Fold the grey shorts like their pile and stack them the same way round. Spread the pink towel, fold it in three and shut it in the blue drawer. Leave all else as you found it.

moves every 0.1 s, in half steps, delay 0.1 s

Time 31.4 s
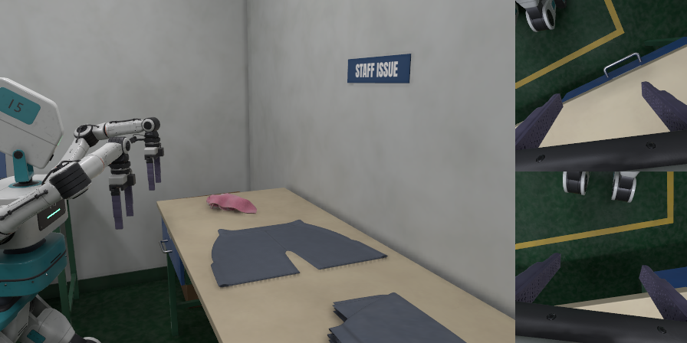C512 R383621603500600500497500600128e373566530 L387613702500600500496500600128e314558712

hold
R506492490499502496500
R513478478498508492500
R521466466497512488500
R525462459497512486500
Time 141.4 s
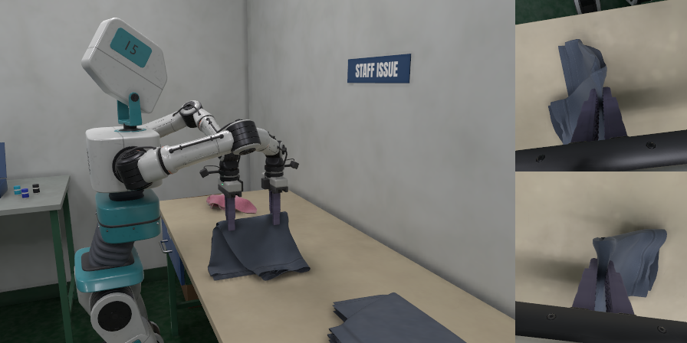C512 R515626612500600500535500406012e490539544 L476625598500600500466500594008e439531658

R499468506 L497470505
R497468507e493482506 L496468507e489478505
R497468507e493480506 L497468507
R496466507e495484505 L497468507
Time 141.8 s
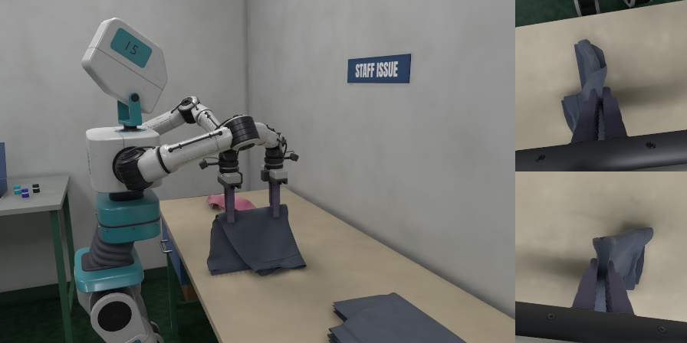C512 R514619614500600500535500406012e489537544 L475619599500600500466500594008e437528659

R496466507e495486505 L496466507
R496466509e494486508 L496464509
R496464511e494486508 L496464509
R496464509e494486508 L496464511
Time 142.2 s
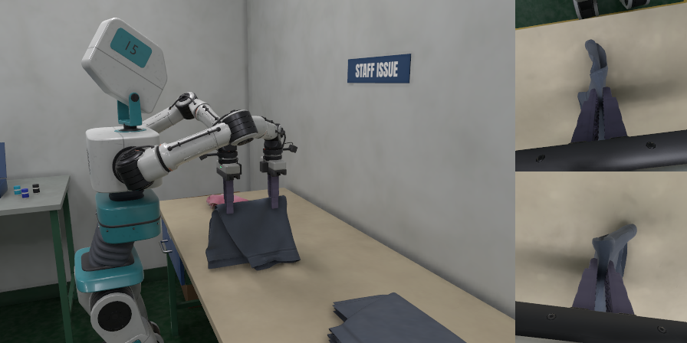C512 R513612615500600500535500406012e488533545 L475612601500600500466500594008e435524661

R496464509500502500500e494486510 L494464512
R494462512e493484512 L491464514500502500500
R493460514500504500500e491484514 L492460518500504500500
R493460514500506500500e491484514 L489460523502506501500
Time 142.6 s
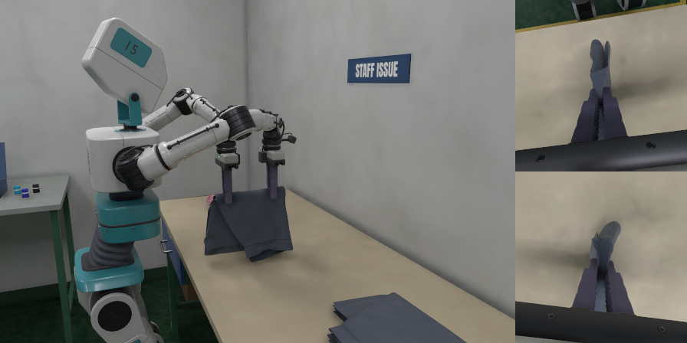C512 R512604618500600500534500406012e486530547 L473603604500600499467501594008e432520665

R491460514500508500500e491482514 L487460526502508501500
R491462514500510500500e491484514 L487462526500510500500
R493464514500510500500e489486513 L488464527500510500500
R491468512500510500500 L486470528500510502500
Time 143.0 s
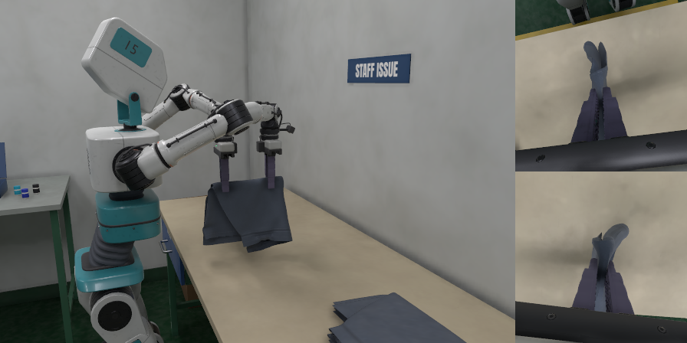C512 R511595621500600500527500404012e484526550 L471595610500600500473500596008e428516670

R492474508500512500500 L487474526500512502500
R493478504500514500500 L487478526500514500500
R492482502500516500500 L487482526500516500500
R492486500500520500500 L488486527500520500500
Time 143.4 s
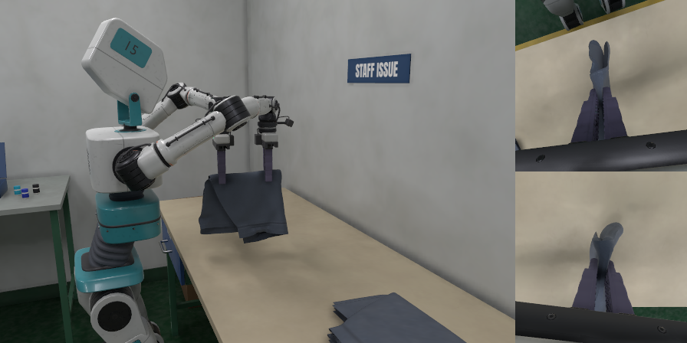C512 R509589623500600500518500402012e482524552 L468589616500600500482500598008e425515676

R493486497500524500500 L490488529500524500500
R492486494500526500500 L491488531500526502500
R491488490500528500500e492482492 L489488531500528502500
R489490488500530500500 L489488531500530500500
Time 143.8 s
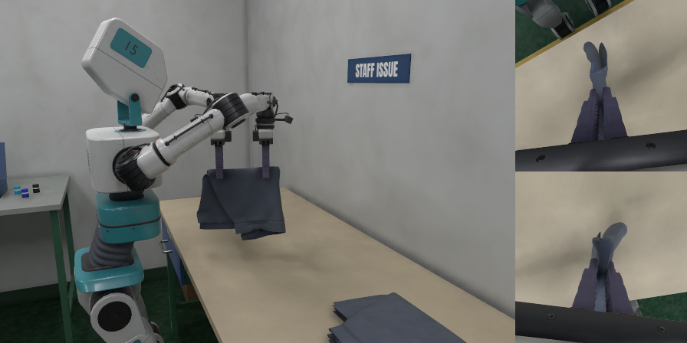C512 R507587622500600500499500400012e481522551 L466586622500600500501500600008e422516682

R487488489500530500500 L491490533502530500500
R487490487498530500500 L495490532502530500500e485504524
R487492487500532500504 L497492531500532500500e485504524
R485494487500532500500 L497492530500532500500
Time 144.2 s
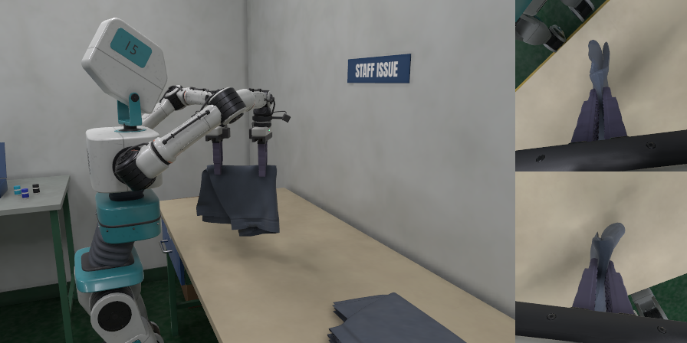C512 R504584619500600500475500403012e480518548 L464584630500600500525500597008e419517689

R485492487500530500500 L499494529500532502500
R483494488500530500500 L501494529500530502500
R483496488498528500500e487482489 L502496524500528500500
R483496490498526500500e488482493 L502496524502526500500
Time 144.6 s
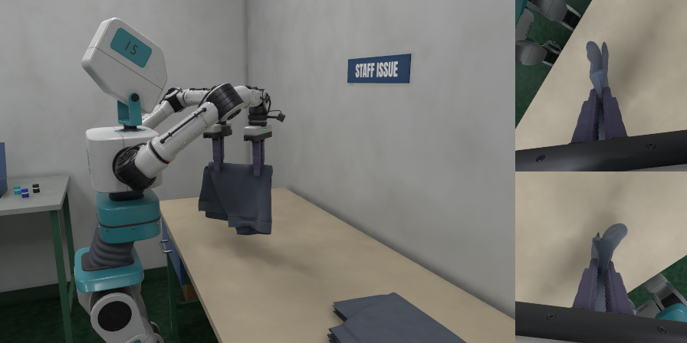C512 R500583616500600500450500413012e477514544 L464583637500600500549500587008e417521695

R484496492500526500500e489486490 L504496524502526500500
R483498490500526500500 L505498521500526500500
R483496490500526500500 L505498519500526500500
R482496492500524500500 L507496519500526500500
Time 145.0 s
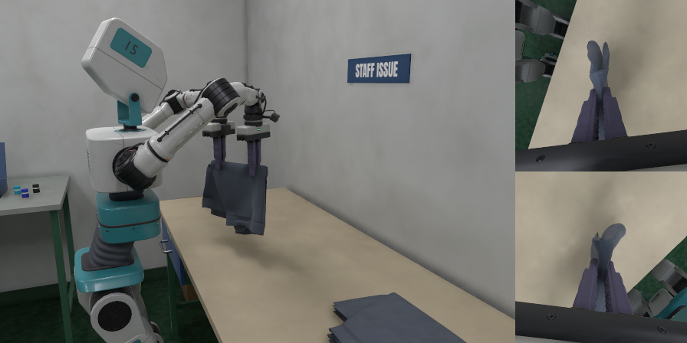C512 R496583614501600500434501425010e475511542 L465583642500600500566500575008e416523697

R482498492500524502504 L507496519500524500500
R484496493500524500500 L508498517500524500500
R484496493498522500500e487484497 L508498515500524500500
R482498494498522500504 L508498515500522500500
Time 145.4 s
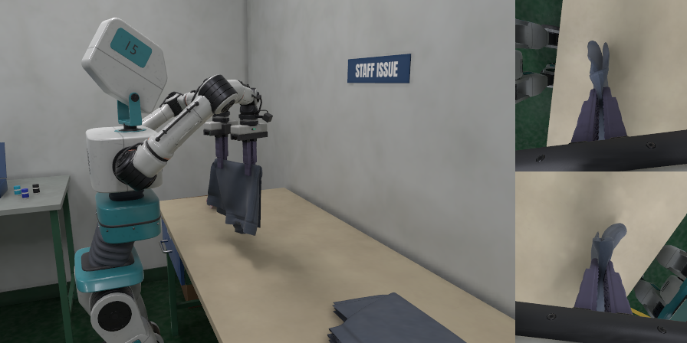C512 R492582612500600500421500438009e473509540 L467582645500600500579500561008e416525699

R480498494500522500500 L508498515502522500500
R482498494500522500500 L509500512502522500500
R485498495500520500500 L509498510500520500500e498500500
R485500495500518500500e504506491 L509498510500518500500
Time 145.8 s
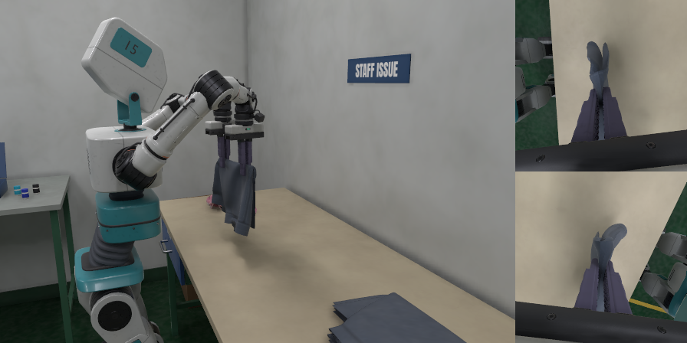C512 R489582611500600500412500452009e471506539 L469582648500600500588500548008e416526700

R485498497500518500500 L508498508500518500500
R487498497500518502500 L510500506500518500500
R487500497500516500500 L508500506500516500500
R491500498500510500500
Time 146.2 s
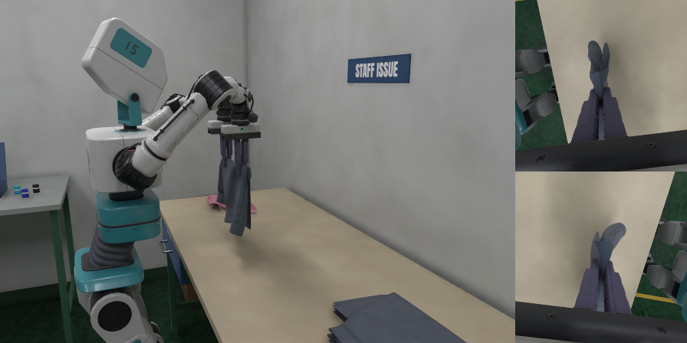C512 R485582611500600500407500464009e471507537 L471582650500600500593500536008e417528700

R498498499
hold
hold
L500498502500502500500
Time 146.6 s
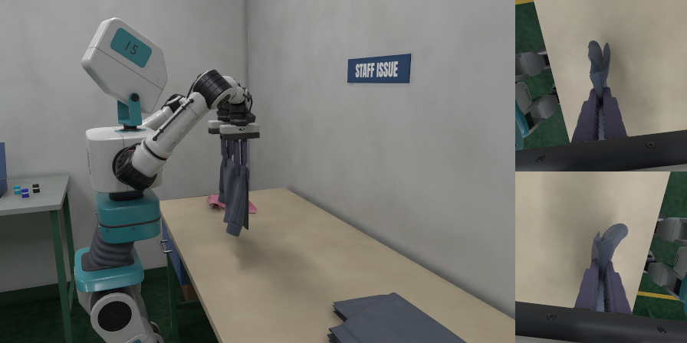C512 R485582611500600500406500466009e471507537 L471582650500600500594500535008e417528700

hold
L500500500
hold
hold
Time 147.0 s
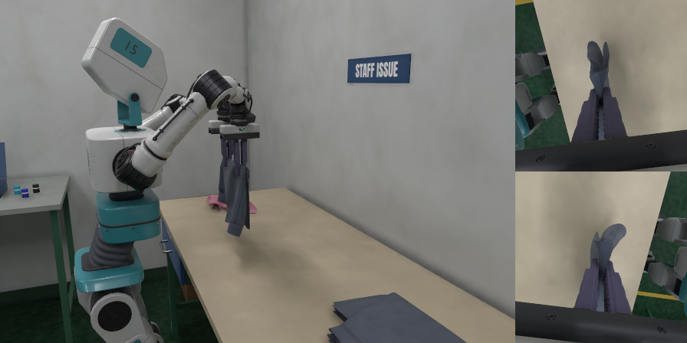C512 R485582611500600500406500465009e471507537 L471582650500600500594500534008e417528700

hold
hold
hold
hold
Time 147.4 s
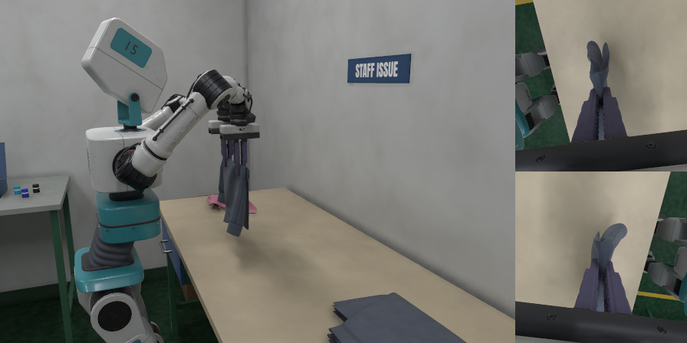C512 R485582611500600500406500465009e471507537 L471582650500600500594500534008e417528700

hold
hold
hold
hold
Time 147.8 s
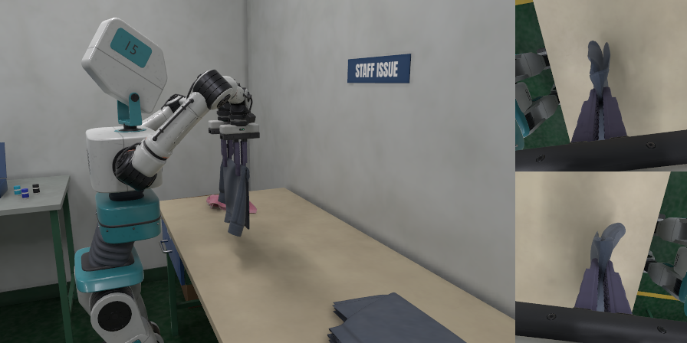C512 R485582611500600500406500465009e471507537 L471582650500600500594500534008e417528700

hold
hold
hold
hold
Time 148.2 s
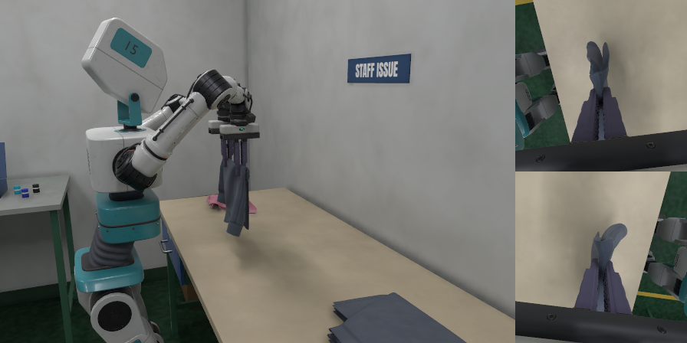C512 R485582611500600500406500465009e471507537 L471582650500600500594500534008e417528700

hold
hold
hold
hold
hold
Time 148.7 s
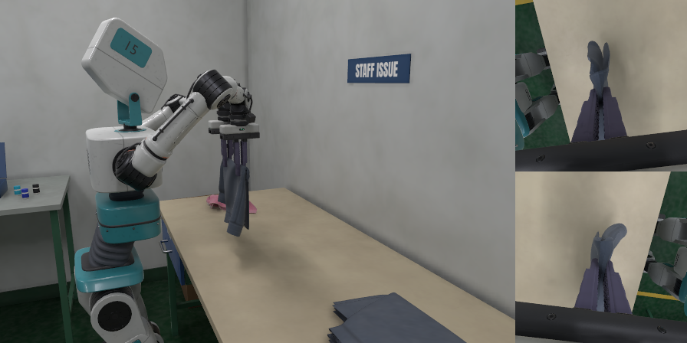C512 R485582611500600500406500465009e471507537 L471582650500600500594500534008e417528700

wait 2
B500500499
B499500494
B498500488
B498500481
B497500474
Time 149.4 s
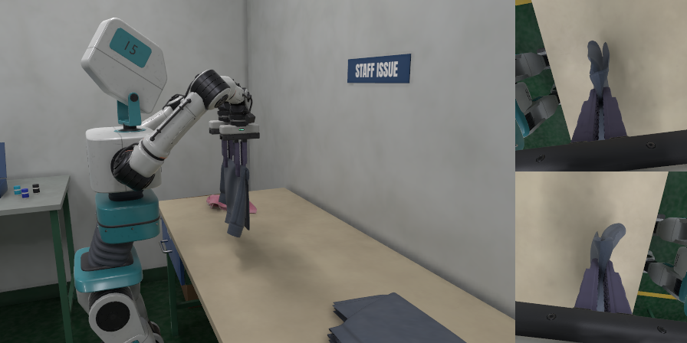C512 R485582607500600500405500469009e468507534 L472582646500600500595500531008e420528699

B496500468
B495500463
L500498498 B495500457
R500498498 B494501451
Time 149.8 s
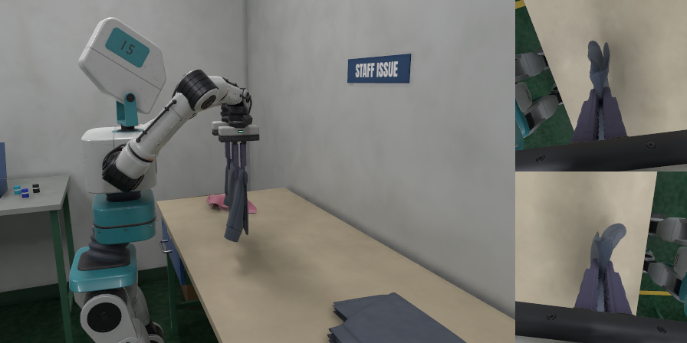C512 R485582594500600500402500480009e460507523 L477582635500600500598500520008e430528692

B494501446
B493500442
R500500498 B492500438
L500500498 B492500433
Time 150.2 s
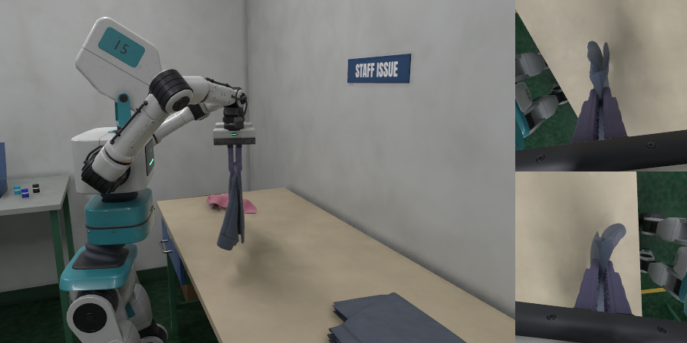C512 R481582577500600500400500495009e448507512 L480582618500600500600500504008e441528684

B492501429
B491501427
B491501424
B491501422
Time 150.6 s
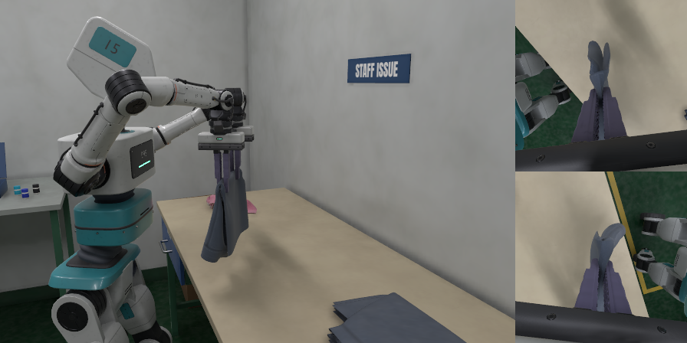C512 R472582553500600500402500518009e426507498 L480582594500600500598500482008e457528667

B490500420
B490500419
R498498499 B490501418
B490501418
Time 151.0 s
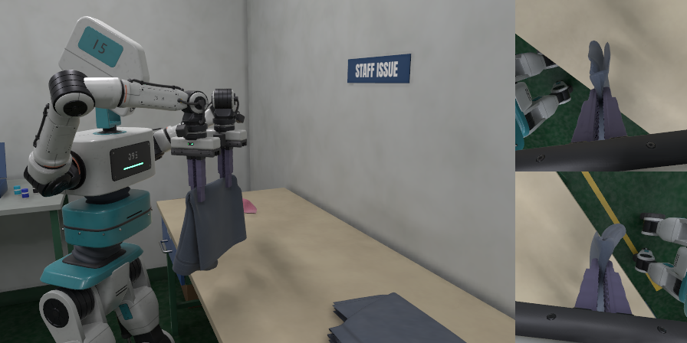C512 R454582527500600500410500545009e390507487 L473582564500600500589500455008e472528638

R500498500498502500504 B490501418
B490501419
R498498500500500500500 B490501421
B491500423
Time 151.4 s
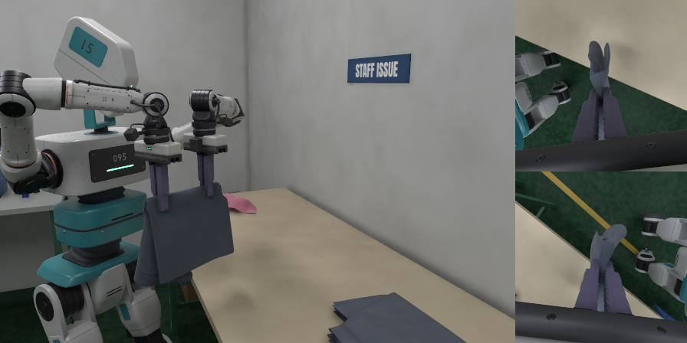C512 R431582510500600500425500566008e360507487 L459582541500600500575500434008e477528613

B491500425
B491501427
R500500500 B492501431
B493501435
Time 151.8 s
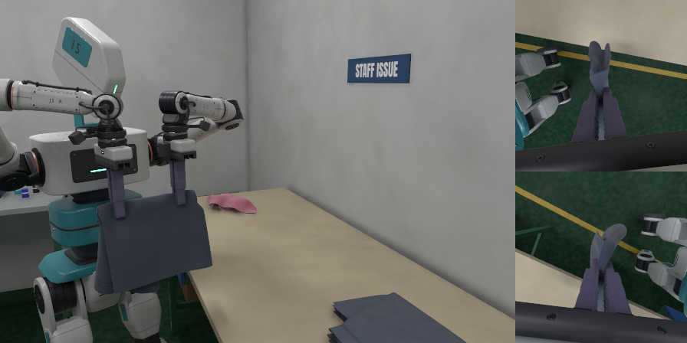C512 R408582499500600500442500581008e333507493 L442582523500600500558500419008e476528589

B493500439
B493500443
R500498500 B493500448
B494500454
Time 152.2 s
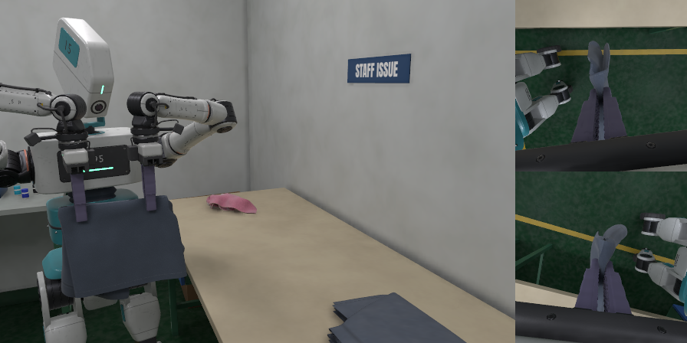C512 R388582494500600500457500590008e314507502 L426582512500600500543500410008e471528571

B495500459
B496501465
L502500501 B497501471
R502498501 B497500477
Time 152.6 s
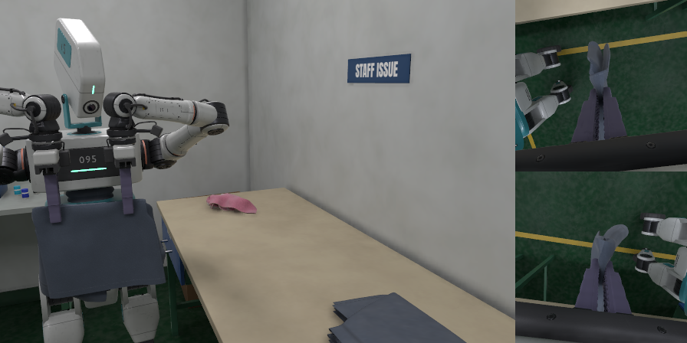C512 R376582494500600500467500595008e303507509 L416582507500600500532500405008e467528560

B498500483
B499500490
hold
B504500500
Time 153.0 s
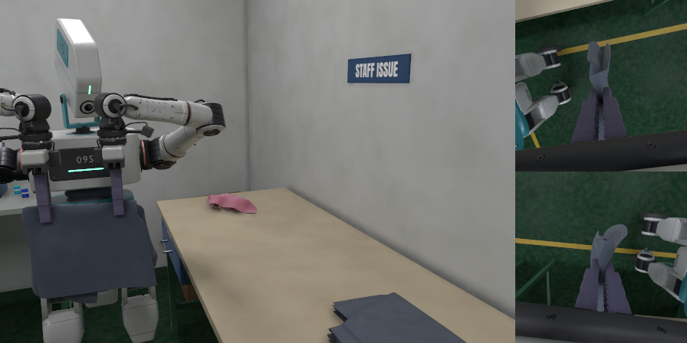C512 R372582494500600500471500596008e300507512 L412582505500600500529500404008e466528557

B511500500
B519500500
L501500498 B526500500
B533500500
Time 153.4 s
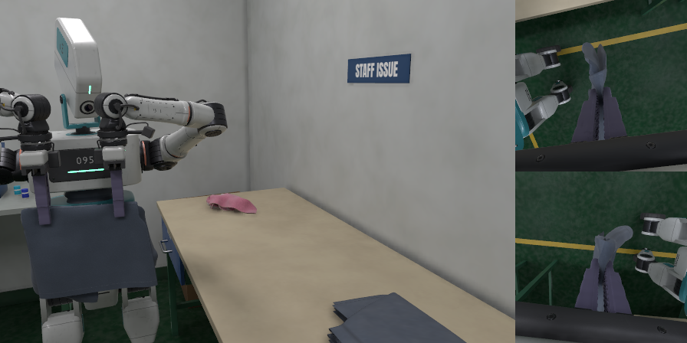C512 R375582487500600500471500596008e303507505 L415582499500600500529500404008e468528550

B540500500
B546500500
B551500500
B556500499
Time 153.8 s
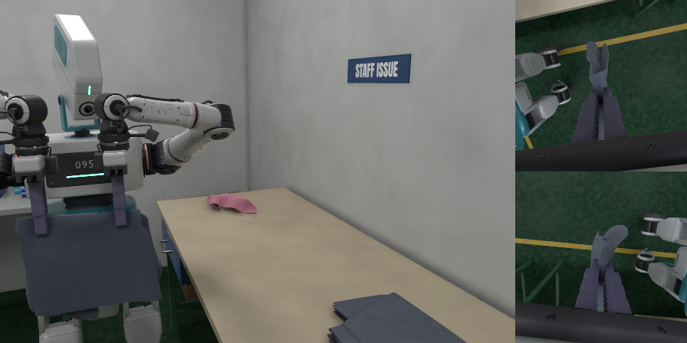C512 R382582468500600500471500596008e309507486 L422582480500600500529500404008e475528531

R500500500 B560500499
B563500500
B566500500
B568500500
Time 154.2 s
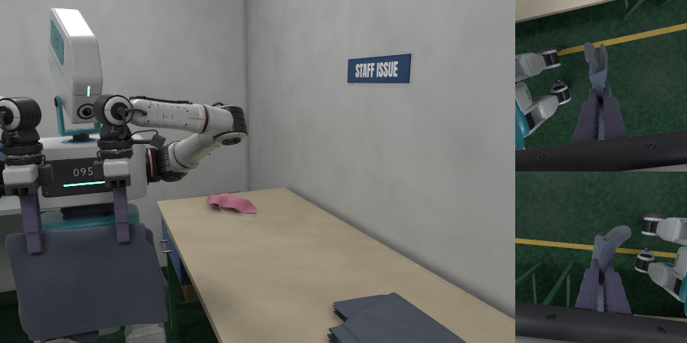C512 R392582441500600500471500596008e319507459 L432582453500600500529500404008e485528504

B569500500
B569500500
B569500500
B567500500
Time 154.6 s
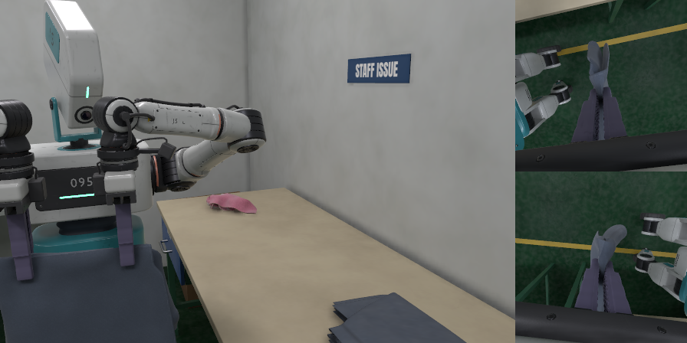C512 R403582412500600500471500596008e330507430 L443582424500600500529500404008e496528475

B564500500
B561500500
B557500499
B553499499
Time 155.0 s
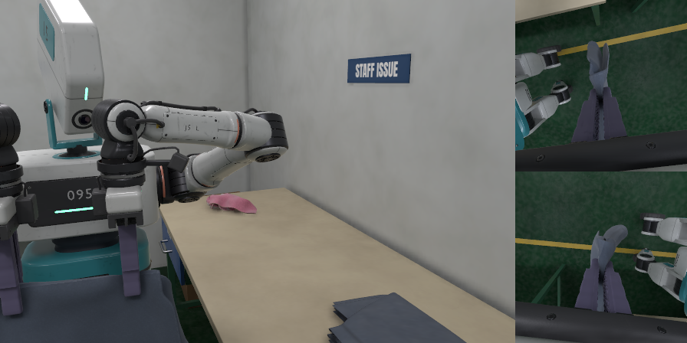C512 R412582386500600500471500596008e339507404 L452582397500600500529500404008e505528449

B547500500
B541500500
B535500500
B528500500
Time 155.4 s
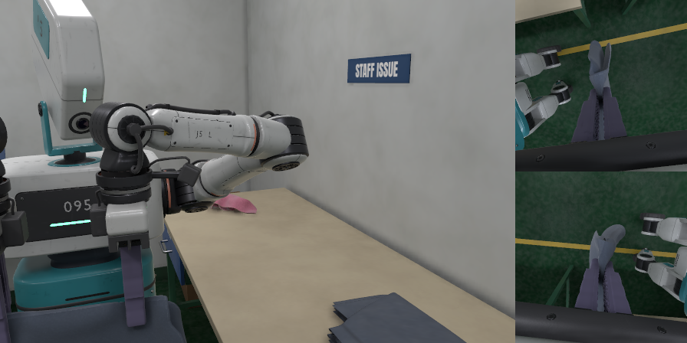C512 R419582368500600500471500596008e346507386 L459582380500600500529500404008e512528431

B521500500
B513500500
B506500500
B502500503
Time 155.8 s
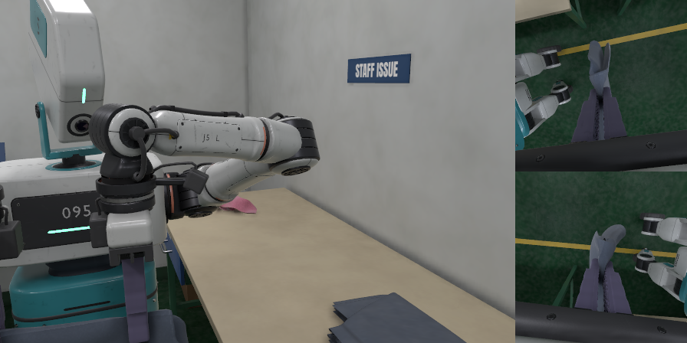C512 R421582361500600500471500596008e348507380 L461582373500600500529501404008e514528425

B502500511
B504500520
B506500528
R502500500 L504500499 B508500536
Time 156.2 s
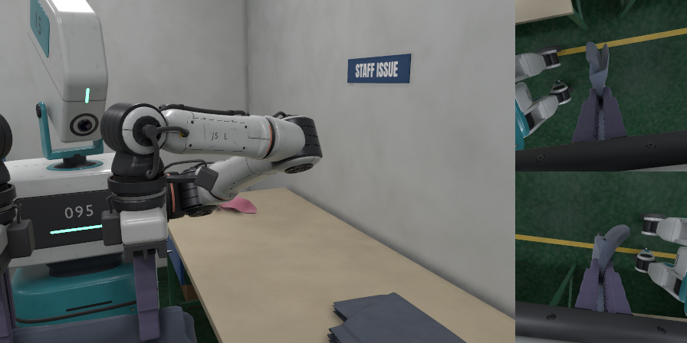C512 R426582361500600500467500594008e351507377 L465582375500600500533500406008e516528428

L502500501 B510500544
B512501551
B513501557
B513501563
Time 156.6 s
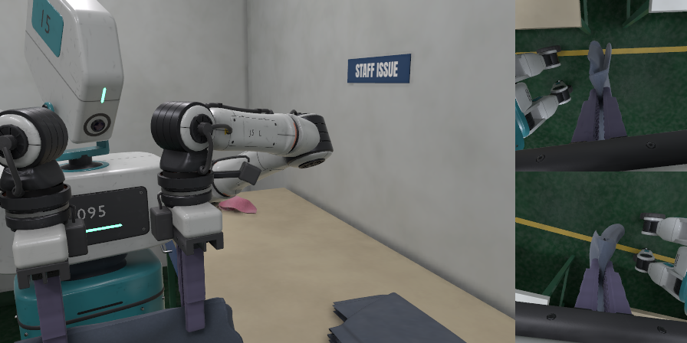C512 R443582361500600500454500589008e365507367 L480582380500600500546500411008e522528439

R500498502 B514501568
R500498502500498500500 L500498502 B516501572
B517501575
B517501577
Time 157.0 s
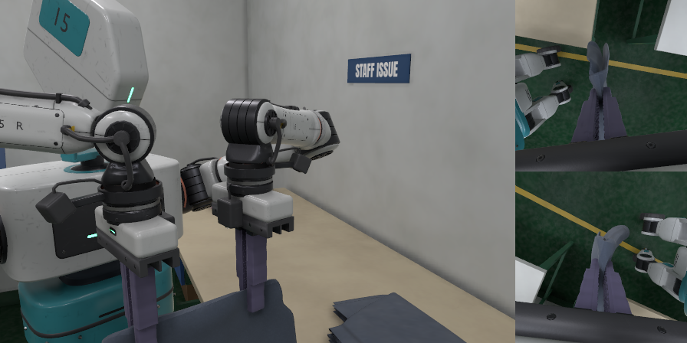C512 R468582366500600500435500576008e390507355 L500582392500600500564500423008e528528458

L500500502500498500500 B517501579
B517501580
B516502579
B516502577
